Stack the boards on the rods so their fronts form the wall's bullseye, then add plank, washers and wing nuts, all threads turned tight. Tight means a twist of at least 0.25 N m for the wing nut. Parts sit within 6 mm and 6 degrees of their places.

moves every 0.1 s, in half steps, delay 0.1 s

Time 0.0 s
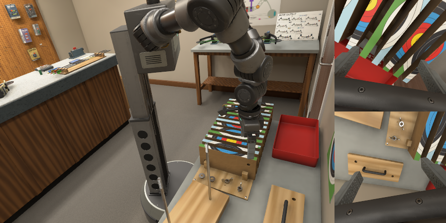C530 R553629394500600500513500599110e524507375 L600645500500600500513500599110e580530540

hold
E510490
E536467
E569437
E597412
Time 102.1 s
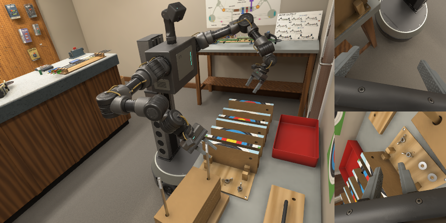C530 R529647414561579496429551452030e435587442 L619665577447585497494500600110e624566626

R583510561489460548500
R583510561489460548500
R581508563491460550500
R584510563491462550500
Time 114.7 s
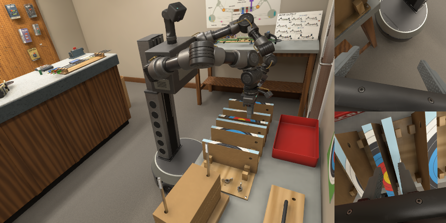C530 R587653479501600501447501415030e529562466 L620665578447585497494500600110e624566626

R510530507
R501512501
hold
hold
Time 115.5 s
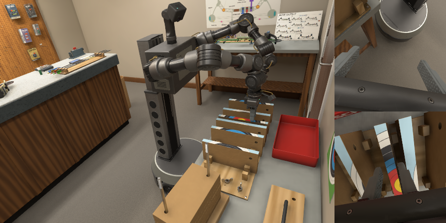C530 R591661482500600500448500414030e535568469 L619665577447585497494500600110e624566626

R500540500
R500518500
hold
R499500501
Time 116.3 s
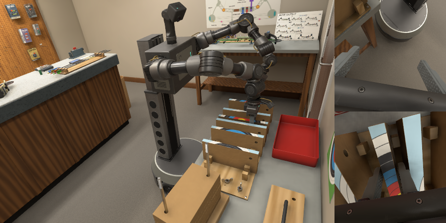C530 R591670482500600500449500414021e536574469 L620665577447585497494500600110e624566626

hold
hold
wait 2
R500470500e497474506
R500438500
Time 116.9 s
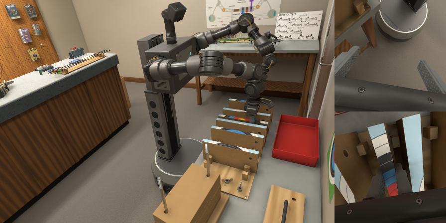C530 R590669482500600500449500414020e536572469 L620665577447585497494500600110e624566626

R501402499
R500384500
R501370501
R497370500504502499500
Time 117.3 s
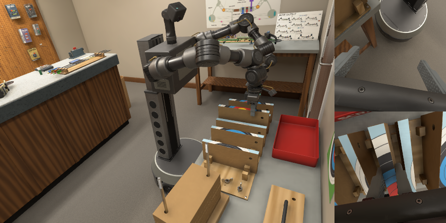C530 R591647482501600500449500414020e532558471 L619665577447585497494500600110e624566626

R481384490517508491500
R462402476528518483500
R434428458535528476500e357492397
R413444446538534473500
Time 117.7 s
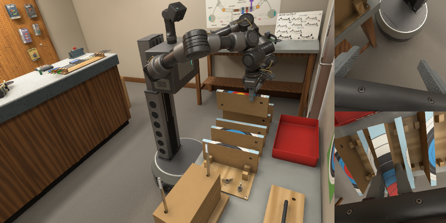C530 R586628480509599511443515419020e521551466 L620665578447584497494500600110e624566626

R403456439535536473500
R399458435529536473500
R402460432525534474500
R401462429522532474500
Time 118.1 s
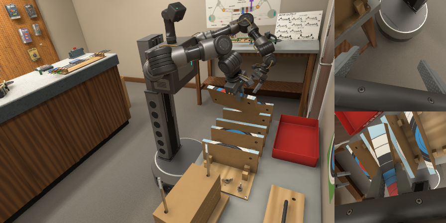C530 R565618466536589528431546444020e477559443 L619665577447585497494500600110e624566626

R401464426519532474500
R401466426518530473500
R403468422517532472500
R406470416517532469500
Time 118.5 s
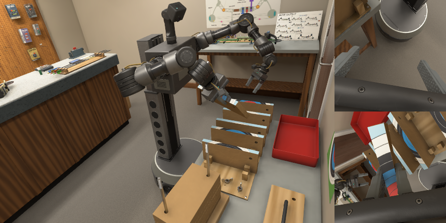C530 R545611450559576528432565466020e444575441 L619665577447585497494500600110e624566626

R410474412514532469500
R414478405512532467500
R420480399511534466500
R422482394509534465500e427582541
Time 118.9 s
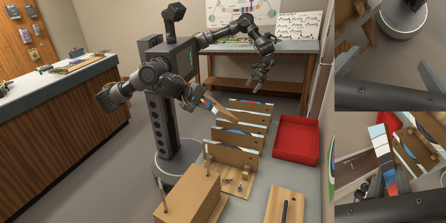C530 R527607432580558518444582487020e422592448 L619665577447585497494500600110e624566626

R424486389505534463500e441580538
R428490388502534463500e452572537
R428490385500536463500e459562536
R425492385498536465500e466556534
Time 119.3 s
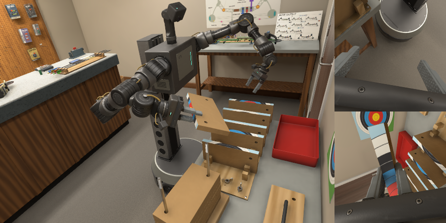C530 R512605409593536499464593500020e411607455 L619665577447585497494500600110e624566626

R424488384497536463500e476554530
R424488384495534465500e488546521
R422490382494538466500
R422494382491542469500
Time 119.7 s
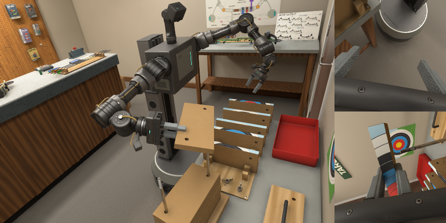C530 R496603386596512474488599503020e408616460 L619665577447585497494500600110e624566626

R426502389491546477500
R435512406493548487500e503542514
R455522434497540494500
R477526464500530497500
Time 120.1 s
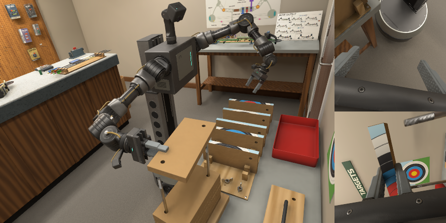C530 R482606367584500446500600500020e408624463 L619665577447585497494500600110e624566626

R493516487
hold
hold
hold
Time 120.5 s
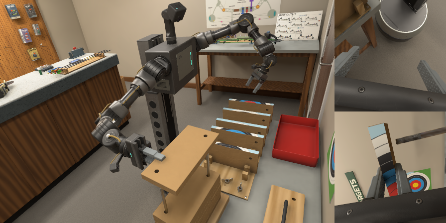C530 R481608365581500441500600500020e408626465 L619665577447585497494500600110e624566626

hold
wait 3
R501506501
R501516501499502499500
R500524500
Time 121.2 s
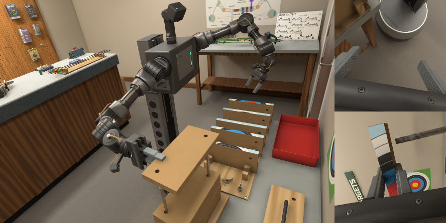C530 R481610365580500441500600500020e408627465 L619665577447585497494500600110e624566626

R500530500
R500546500
R500564500
R499586501e507536513
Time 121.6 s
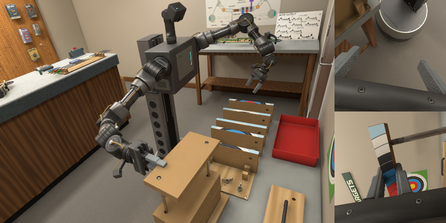C530 R481619365580500440500600500020e408631467 L619665577447585497494500600110e624566626

R499602501503500500500e511540514
R500606503506500506500e510532510
R500592500507500510500e510520504
R500568500e507512501
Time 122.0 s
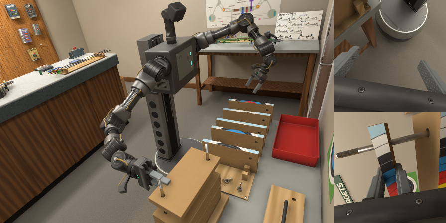C530 R481637365580503440498600502020e410636469 L619665577447585497494500600110e624566626

R501546501504500504510e506508500
R501524501501500501500
hold
R499500501
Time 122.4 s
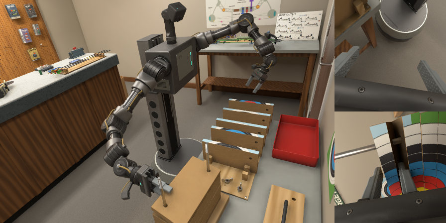C530 R482645365580507441495600504030e411638469 L619665577447585497494500600110e624566626

hold
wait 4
R499500501
hold
hold
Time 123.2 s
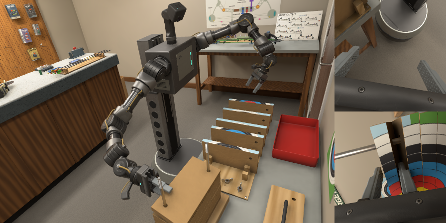C530 R481645365580507441495600504030e411638469 L619665577447585497494500600110e624566626

hold
R482496513
R466496529
R469496548
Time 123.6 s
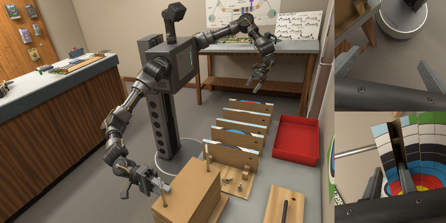C530 R478645367580507441494600504030e408638472 L620665577447585497494500600110e624566626

R494494564500498503500
R534498586497492509500
R566500601496486516500e478514540
R583504612495480523500e479500527
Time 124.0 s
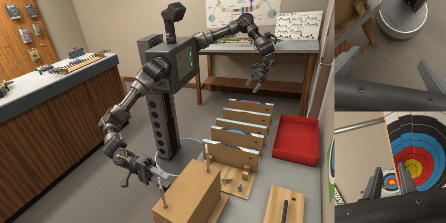C530 R483645383582511444489599503030e402641481 L619665577447585497494500600110e624566626

R586504615493476530500e480480509
R586506615493472533500e482466493
R586506612493472533500e490460479
R588506613495470534500e500456466
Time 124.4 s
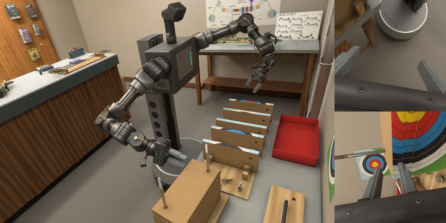C530 R498646403586525456471595496030e399638482 L619665577447585497494500600110e624566626

R586506612493472535500e509450453
R586504612492472534500e518440439
R586506609493472533500e533430423
R588504611495470534500e554408405
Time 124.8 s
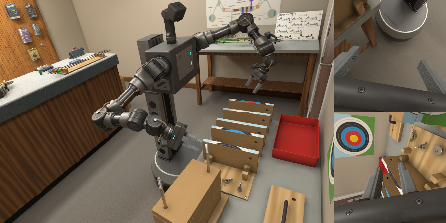C530 R518647428585546472449584482030e402625470 L619665577447585497494500600110e624566626

R588504608493472535500e578366389
R585504605493472535500e606342386
R588506608495472534500
R592506609495470534500
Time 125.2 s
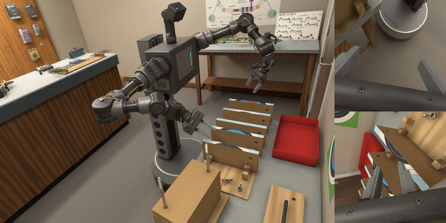C530 R536648450575564486435569467030e422597447 L619665577447585497494500600110e624566626

R592504606493472533500e703386432
R590502605493472533500e717394460
R589502604493472533500e725396493
R590500599492472534500
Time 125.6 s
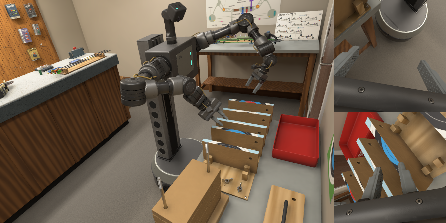C530 R552649468563578495429553454030e454580438 L619665577447585497494500600110e624566626

R592502598492472534500
R592502598493472535500
R593502596493472535500e679444588
R593502594493472533500e664458601
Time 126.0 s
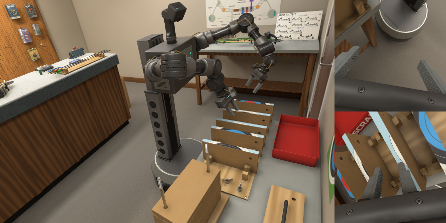C530 R570650488542591501429533438030e496563446 L620665577447585497494500600110e624566626

R595502592493472533500
R596504591493472533500
R597504586493474533500
R599506582493476530500
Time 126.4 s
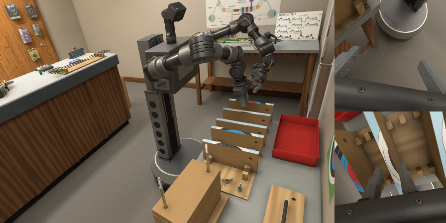C530 R592651508516599502439512422030e534557474 L619665577447585497494500600110e624566626

R601510579493478527500
R600520575495482520500
R591528564497488511500
R563538539499494504500
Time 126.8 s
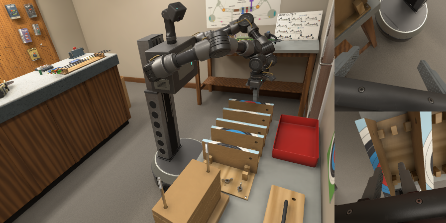C530 R610653522501600500448501415030e550562498 L620665577447585497494500600110e624566626

R533540515
R510530498
hold
hold
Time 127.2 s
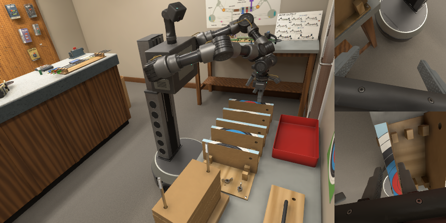C530 R616660525500600500449500414030e557570511 L619665577447585497494500600110e624566626

hold
hold
R500500500
R501500499
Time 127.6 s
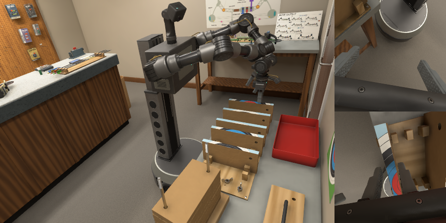C530 R616660525500600500449500414030e557571511 L620665577447585497494500600110e624566626

hold
hold
hold
R500528500
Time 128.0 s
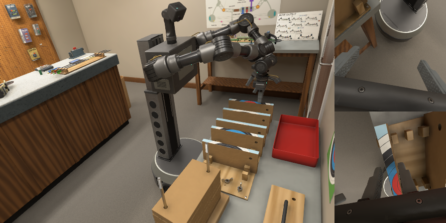C530 R616660525500600500449500414030e557571511 L619665577447585497494500600110e624566626

R499554499
R499558499
R501542499
R500520500
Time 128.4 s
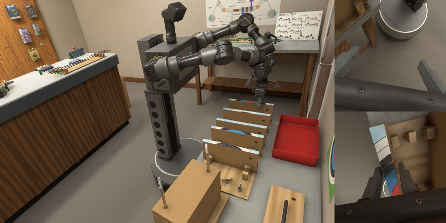C530 R616670525500600500449500414030e559577510 L620665577447585497494500600110e624566626

hold
hold
R500500500
R500500500500500500470
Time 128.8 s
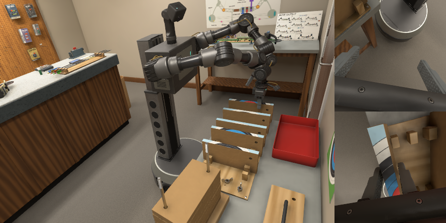C530 R616671525500600500449500414030e559578510 L619665577447585497494500600110e624566626

hold
hold
hold
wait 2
R500472500
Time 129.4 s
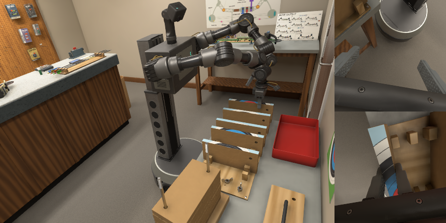C530 R616671525500600500449500414020e559578510 L619665577447585497494500600110e624566626

R503438500
R503402500
R500382500
R497368500
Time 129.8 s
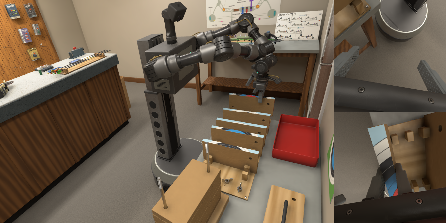C530 R617657525501600500449500414020e557571511 L620665577447585497494500600110e624566626

R494368497504502499500
R477384480517510491500
R454404461529518484500
R430430437535526478500
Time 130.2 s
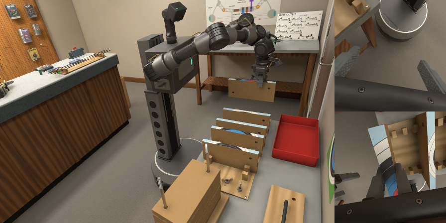C530 R614633523505600506445508417020e551555508 L620665578447584496494500600110e624566626

R414446425535530476500
R406458419529532476500
R404462421525530477500
R403468419522528480500
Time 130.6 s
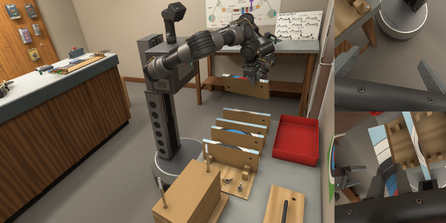C530 R597622508525594523434534433020e527553470 L619665577447585497494500600110e624566626

R406470416521526481500
R406472411520526480500e338536414
R406472411518526479500e332538431
R406472411515524479500
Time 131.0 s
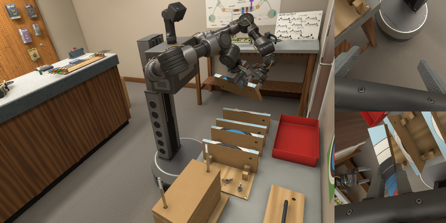C530 R579616491544585529430552452020e496559447 L620665577447585497494500600110e624566626

R408470413514524477500
R410476409512526476500
R413478406512526476500
R414478402511526477500
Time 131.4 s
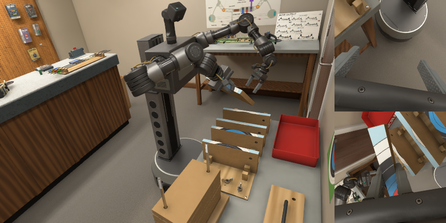C530 R560611473562574527433568470020e462570439 L619665577447585497494500600110e624566626

R414478399510526476500
R417482396508526474500
R421484395508526472500
R424488392507526473500
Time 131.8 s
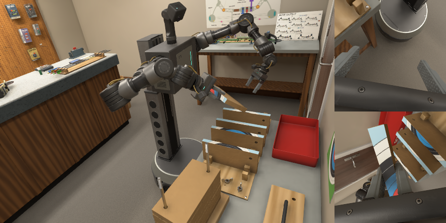C530 R541607450580558517444582487020e427589445 L619665577447585497494500600110e624566626

R424490389505528472500e412566548
R424490386502528472500
R424490386502526472500
R424492386501526473500
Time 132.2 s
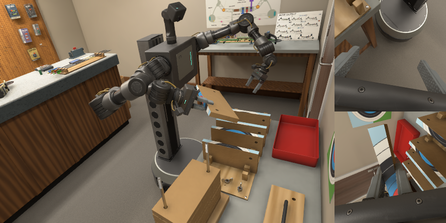C530 R525605427591541503459591498020e411601455 L619665577447585497494500600110e624566626

R425492385500528472500
R424492384498528470500e465540536
R421492384497528472500e475538529
R421492384495528470500e482536524
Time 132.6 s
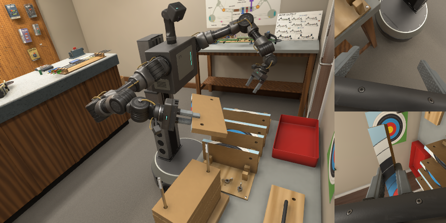C530 R511603407596524487476597503020e405606461 L619665577447585497494500600110e624566626

R421492386494528472500e488528519
R421492384494530475500e496522510
R419496385493534479500e501522504
R424504389494540486500e504520501
